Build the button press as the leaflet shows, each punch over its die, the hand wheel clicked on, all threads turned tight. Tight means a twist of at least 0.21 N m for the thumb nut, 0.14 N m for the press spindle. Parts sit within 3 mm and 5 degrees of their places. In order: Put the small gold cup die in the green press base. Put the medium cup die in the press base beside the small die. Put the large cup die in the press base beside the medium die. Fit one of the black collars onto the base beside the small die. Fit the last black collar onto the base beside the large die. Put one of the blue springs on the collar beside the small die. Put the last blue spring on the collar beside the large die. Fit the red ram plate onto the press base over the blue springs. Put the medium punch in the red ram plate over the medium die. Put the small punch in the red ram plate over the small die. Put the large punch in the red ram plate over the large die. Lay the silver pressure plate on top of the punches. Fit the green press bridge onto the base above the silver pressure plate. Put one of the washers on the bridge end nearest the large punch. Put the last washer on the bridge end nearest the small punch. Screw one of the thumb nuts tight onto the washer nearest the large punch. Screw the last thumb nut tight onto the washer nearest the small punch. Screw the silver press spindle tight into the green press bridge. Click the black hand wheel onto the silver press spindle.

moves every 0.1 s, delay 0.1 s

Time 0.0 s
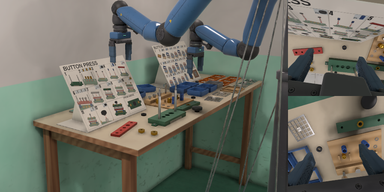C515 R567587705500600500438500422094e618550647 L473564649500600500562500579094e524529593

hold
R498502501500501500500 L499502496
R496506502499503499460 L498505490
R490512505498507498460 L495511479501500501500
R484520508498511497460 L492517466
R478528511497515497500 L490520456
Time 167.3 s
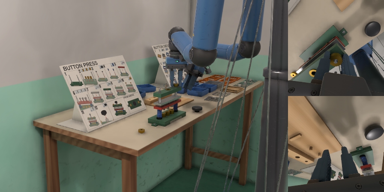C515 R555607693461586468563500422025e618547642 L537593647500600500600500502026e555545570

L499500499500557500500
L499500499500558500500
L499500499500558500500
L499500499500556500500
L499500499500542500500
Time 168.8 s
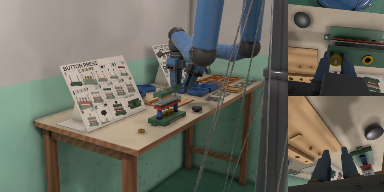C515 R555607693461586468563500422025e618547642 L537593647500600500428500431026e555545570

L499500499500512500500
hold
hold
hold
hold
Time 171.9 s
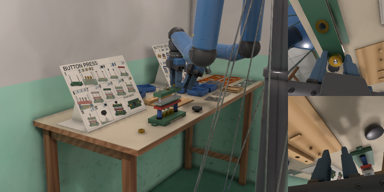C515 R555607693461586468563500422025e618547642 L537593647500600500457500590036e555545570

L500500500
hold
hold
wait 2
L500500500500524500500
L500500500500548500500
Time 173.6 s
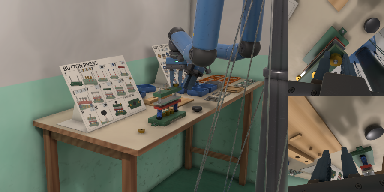C515 R555607693461586468563500422025e618547642 L537593648500600501599500485026e555545570

L499500498499556500500
L499500499499554500500
L500500500500541500500
L500500500500526500500
L500500500500519500500
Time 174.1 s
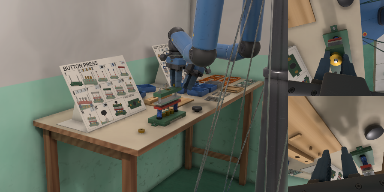C515 R555607693461586468563500422025e618547642 L537593647500600500550500413025e555545570

L501500500500519500500
L501500500500519500500
L500500500500494500500
hold
hold
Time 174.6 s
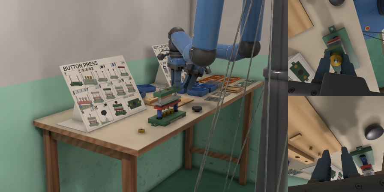C515 R555607693461586468563500422025e618547642 L537593647500600500538500408025e555545570

hold
hold
L500499500500508500500
L500499500500517500500
L500500500500499500500
hold
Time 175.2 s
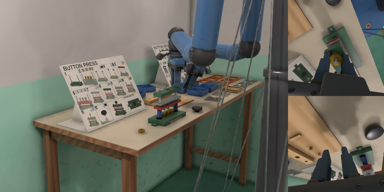C515 R555607693461586468563500422025e618547642 L537593647500600500529500404026e555545570

hold
hold
hold
L501500500500512500500
L501499500500522500500
L501499500500517500500
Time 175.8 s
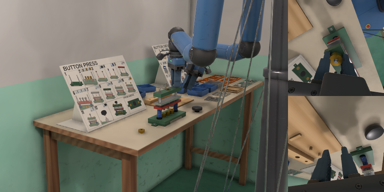C515 R555607693461586468563500422025e618547642 L537593647500600500525500403026e555545570

hold
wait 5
L500498499
hold
hold
L500500500500500500500
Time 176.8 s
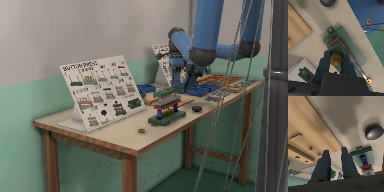C515 R555607693461586468563500422025e618547642 L537593647500600500516500401026e555545570

hold
hold
hold
L500500500500500500510
hold
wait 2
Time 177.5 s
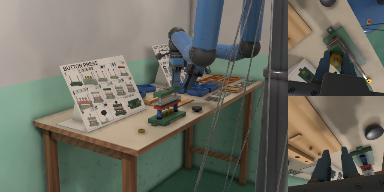C515 R555607693461586468563500422025e618547642 L537593647500600500516500401026e555545570

hold
hold
R499500501500499500500 L500496499
R497499504501496499500 L501489499500501500500
R494498510503491497525 L499484498500499500500
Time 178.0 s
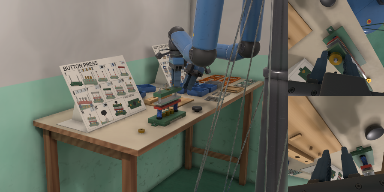C515 R555607693461586468564500423025e618547643 L537592647500600500516500401036e555545570

R490498518505485495500 L496485494500495500500
R484498527508479493500 L491489486500489500513
R479497536512472492500 L484496475500480500500
R475495541514467492500 L477501465500471500500
R473494543515466493500 L471503455500464500500
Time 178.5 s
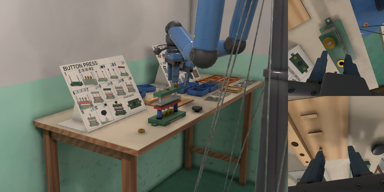C515 R546606708484595471589501454050e606545658 L532586639500600500539500408036e555546566

R474494542516467496500 L469504448499459501500
R478495537515471498500 L470507446499457501500
R482496531512476500500 L471514448499456501500
R485497525510481501500 L473523453499455500500
R488498519508486501500 L475532458499454500500
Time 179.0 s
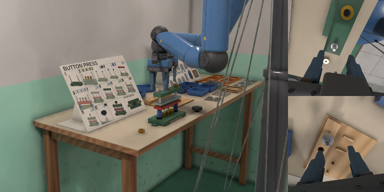C515 R533603728500600493600500509050e589537674 L515591611500600499594500465049e561547549

R492498513505491501500 L475540464500454501500
R495499507502496501500 L476543470500457501500
R498500503501499500500 L478540476500462501500
L481535481500467501500
L485529486500474501500
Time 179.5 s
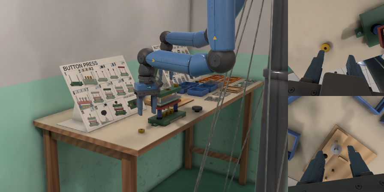C515 R530603733500600500598500521050e585535676 L502613593501600500590499543049e567547547

L489521490500481501500
L492514494500488501500
L496508496500493501500
L498503498
hold
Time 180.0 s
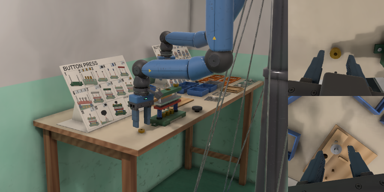C515 R530603733500600500598500520050e585535676 L498622589500600500575500567049e565547549

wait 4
L500500501
hold
L500500500
hold
hold
L501504499
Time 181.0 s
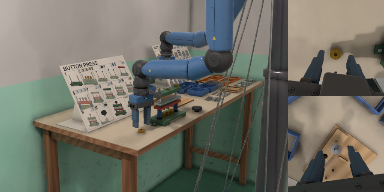C515 R530603733500600500598500520050e585535676 L497622589500600500575500566049e565547549

L501509499500500499500
L501512500
L500512500
L499509500
L500505500500500500467
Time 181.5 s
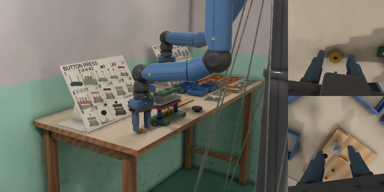C515 R530603733500600500598500520050e585535676 L498627589501600500575499566049e564547550

L500502500
hold
hold
hold
hold
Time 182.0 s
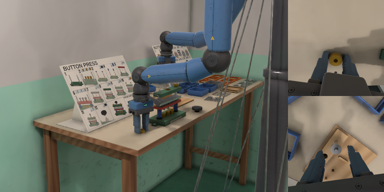C515 R530603733500600500598500520050e585535676 L497628589500600500575499566026e563547550

L500499500
L501493500500499500500
L501486501500495500500
L503480505500485500500
L507477509499474500500
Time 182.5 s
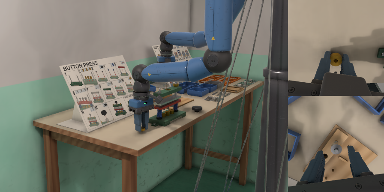C515 R530603733500600500598500520050e585535676 L498625589500600500573499569025e564547549

L509475511499464500500
L510473513500457500500
L511471514501454500500
L511471514500454500500
L511471514500454499500
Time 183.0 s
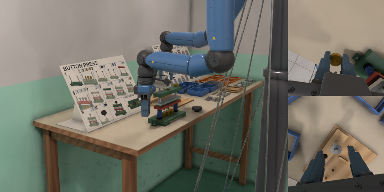C515 R530603733500600500598500520050e585535676 L502612595500600500520500598025e566547547

L511471515500454499500
L511473515500454500500
L511474516500454500500
L512476516500454500500
L513479517500454500500
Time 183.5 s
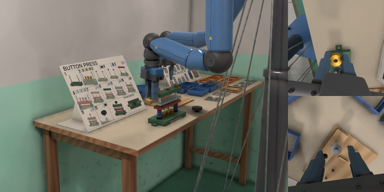C515 R530603733500600500598500520050e585535676 L509595604500600500430500571025e564547547

L513483518500456500500
L512487518501458500500
L511491516501465499500
L509494513500473499500
L506497509500481500500
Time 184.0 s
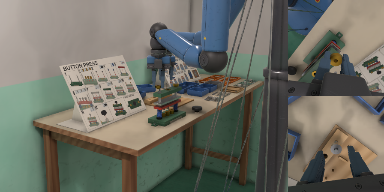C515 R530603733500600500598500520050e585535676 L516586614500600500400500499025e560547550

L504498505500488500500
L502499502
hold
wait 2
L500500501
L499501503
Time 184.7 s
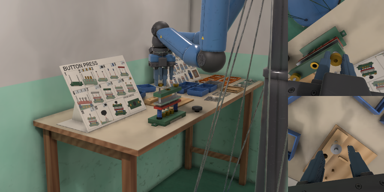C515 R530603733500600500598500520050e585535676 L518586616500600500402500479025e559547552

L499502505
L499502504
L499504502
L500505501
L501505500
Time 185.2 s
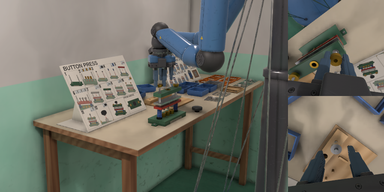C515 R530603733500600500598500520050e585535676 L517587618500600500402500479025e558547553

L500505500
L500505500
L500505500
L500505500
L500505500
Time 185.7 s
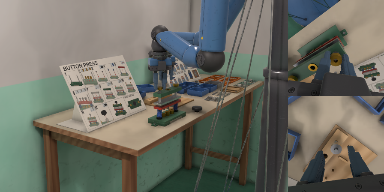C515 R530603733500600500598500520050e585535676 L517590618500600500402500479025e559547552

hold
L500500500
hold
hold
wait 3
L500500500500504500500
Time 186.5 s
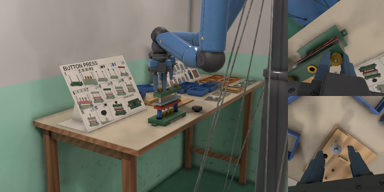C515 R530603733500600500598500520050e585535676 L517591618500600500402500479025e559547552

L500500500500524500500
L499500499501545501500
L499500499501554501500
L500500500500556501500
L500500500500557500500
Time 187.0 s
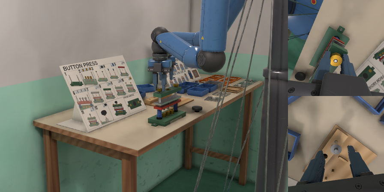C515 R530603733500600500598500520050e585535676 L517591618500600500407500536025e559547552

L500500500500557500500
L500500500500557500500
L500500500500557500500
L500500500500556500500
L500500499500556500500
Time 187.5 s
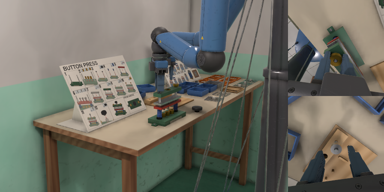C515 R530603733500600500598500520050e585535676 L517591619500600500490500599025e559547552

L500500499500557500500
L500500499500557500500
L500500499500556500500
L500500499500556501500
L500500499500557501500
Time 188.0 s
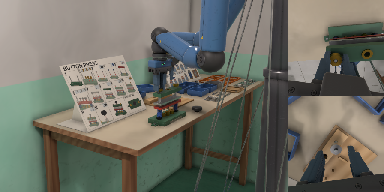C515 R530603733500600500598500520050e585535676 L517592619500600500583500555025e559547552

L500500499500557500500
L500500499500557500500
L500500499500557501500
L500500499500556501500
L500500499500556500500
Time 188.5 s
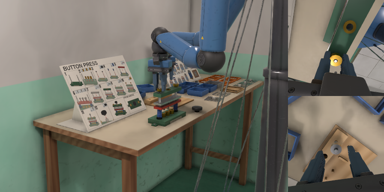C515 R530603733500600500598500520050e585535676 L517592619500600500587500451025e559547552

L500500499500557501500
L500500499500557501500
L499500499500557500500
L499500499500557500500
L499500499500556500500
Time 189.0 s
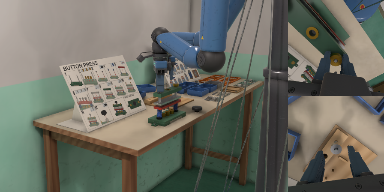C515 R530603733500600500598500520050e585535676 L517592619500600500496500400025e559547552

L499500499500553500511
L500500499500533500500
L500500499500512500500
hold
hold
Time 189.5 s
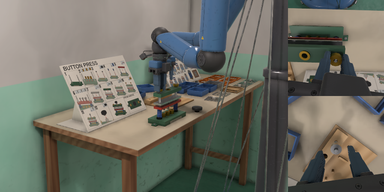C515 R530603733500600500598500520050e585535676 L517592618500600500430500428025e559547552

L500500500
hold
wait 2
L500500500500475500500
L499500500500450500500
L499499500500443500500
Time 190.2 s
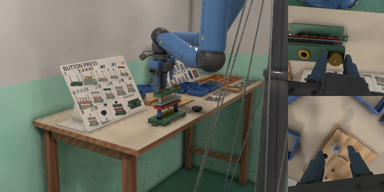C515 R530603733500600500598500520050e585535676 L517592618500600500442500418036e559547552

L500499500500443500500
L501500500500442500500
L501500500500442500500
L500500500500442500500
L500500500500442500500
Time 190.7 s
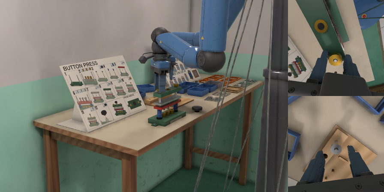C515 R530603733500600500598500520050e585535676 L517592618500600500547500412036e559547552

L500500500500442500500
L500500500500442500500
L500499500500442500500
L500499500500442500500
L500500500500442500500
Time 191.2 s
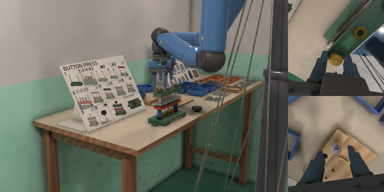C515 R530603733500600500598500520050e585535676 L517592618500600500600500504036e559547552

L500500500500442500500
L500500500500442500500
L500500500500442500500
L500500500501443500500
L500499499501443500500
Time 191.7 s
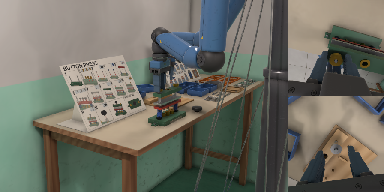C515 R530603733500600500598500520050e585535676 L517592619500600500539501592036e559547552

L501499499500442500500
L501500500500442500500
L500500500500442500500
L500500500501442500500
L500500500501442500500
